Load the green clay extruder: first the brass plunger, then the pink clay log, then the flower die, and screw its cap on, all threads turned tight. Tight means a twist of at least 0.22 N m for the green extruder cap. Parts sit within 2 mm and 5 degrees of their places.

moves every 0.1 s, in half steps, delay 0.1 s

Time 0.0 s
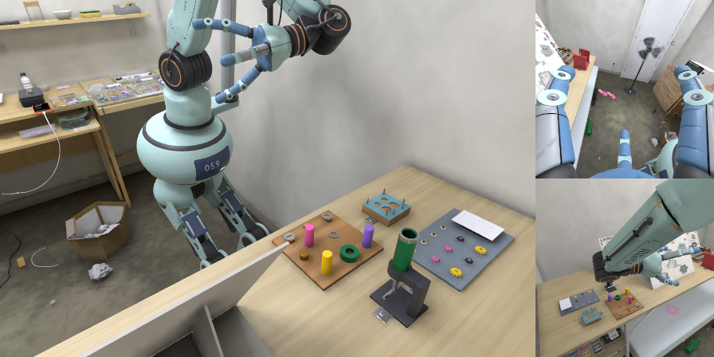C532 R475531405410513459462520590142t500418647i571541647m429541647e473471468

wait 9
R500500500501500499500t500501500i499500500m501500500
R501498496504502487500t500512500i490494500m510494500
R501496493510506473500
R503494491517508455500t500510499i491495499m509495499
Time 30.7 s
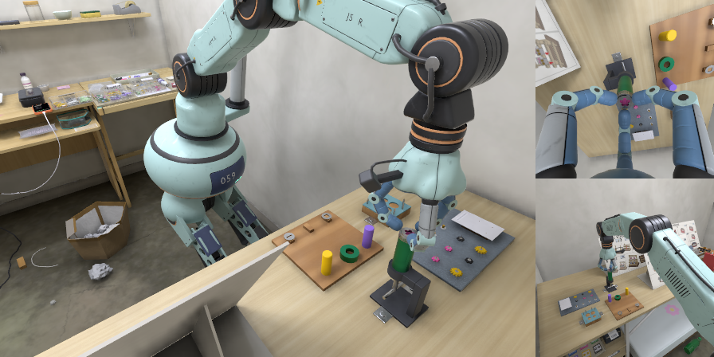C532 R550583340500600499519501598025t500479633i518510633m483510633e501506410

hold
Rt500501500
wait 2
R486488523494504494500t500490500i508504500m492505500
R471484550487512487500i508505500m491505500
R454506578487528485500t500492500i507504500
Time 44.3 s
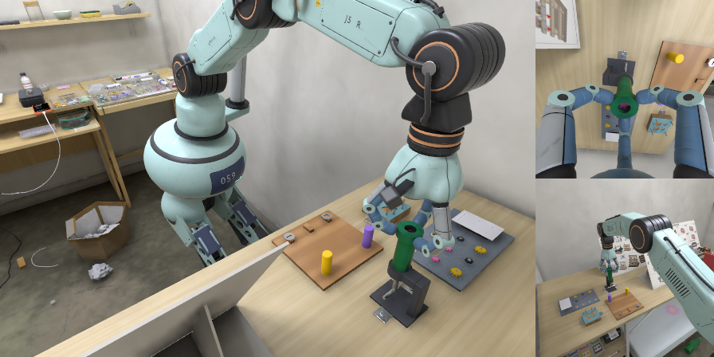C532 R550583340500600500470500595034t500475633i521513633m478512633e501506410

Rt500507496i490494493m511495493
R500500500500500500500t500510495i488493491m513493492
hold
R500498500500526500500i489493493
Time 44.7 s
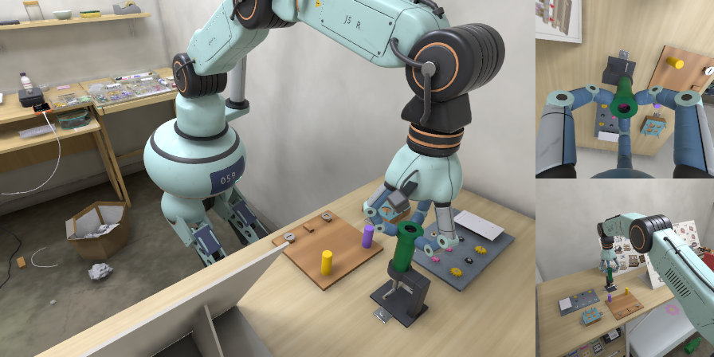C532 R550584340500600500468500595031t500475632i519512632m479511632e501506410

R500498500500574500500
R500498500500606500500i488493493
R500498500500616500500t500509495i487493492m513492492
R500498500500616500500t500510495i486492491m514491491
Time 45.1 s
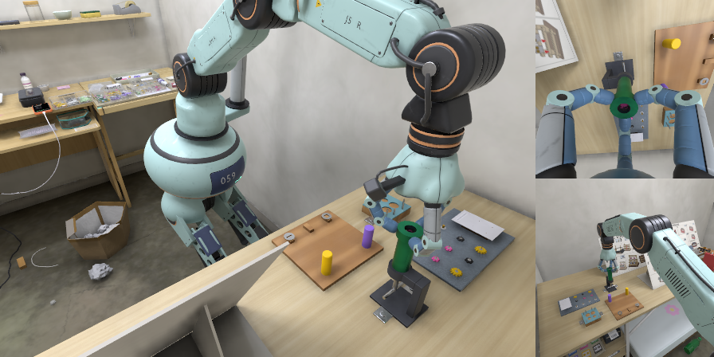C532 R550584340500600500525500597031t500476632i520511632m480512632e501506410

R500498500499618499500t500512493i484491489m516490489
R500498500500618497500
R499498501501618499500m516489489
R499498501501616499500
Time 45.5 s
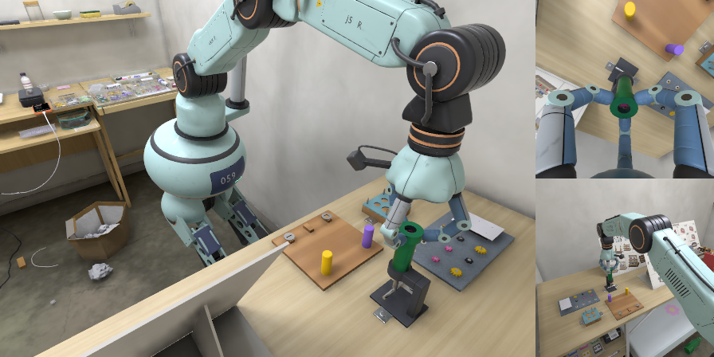C532 R550584340500600500591500541031t500476632i520511632m480512632e501506410

R499498501500616500500
R499498501499616499500
R499498501499618499500
R499498501500618497500
